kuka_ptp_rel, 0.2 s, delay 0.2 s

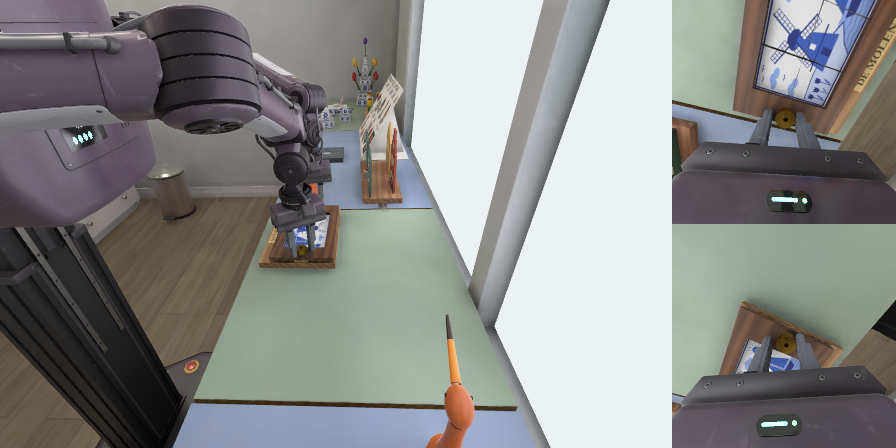R joints 91 -18 -116 76 -65 6 65, 369 150 44, 0 0 -100, -86 -51 0, 34. L joints 82 78 -106 113 -69 -11 -136, 370 361 44, 0 0 -100, -98 -19 0, 33. Torso joints 710. Base. Camera 494 -423 482, -6 84 -54, 100 5 -4

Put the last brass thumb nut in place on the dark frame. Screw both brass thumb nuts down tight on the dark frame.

R: PTP_REL {A1 -0.30, A2 0.29, A3 0.99, A4 0.32, A5 -1.18, A6 -1.04, A7 -23.24}
R: GRIP(33.9)
L: PTP_REL {A1 -0.35, A2 0.26, A3 0.93, A4 0.24, A5 -0.59, A6 0.19, A7 6.33}
SET_torso({t1 -2.6})
